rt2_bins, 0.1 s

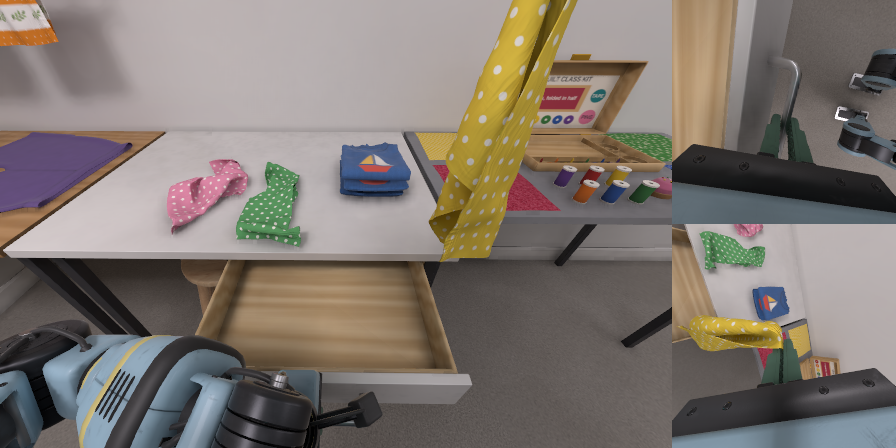R 542 -203 1269, 73 17 -66, 67 1 74, 2. L 344 31 714, 27 -14 -95, -96 1 -27, 12. Base. Head 0 40. Camera 241 0 1176, 77 0 -64, 0 -100 0

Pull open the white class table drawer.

0 128 128 128 128 128 128 255 126 128 128 128 128 128 239 128 128 128 128 128
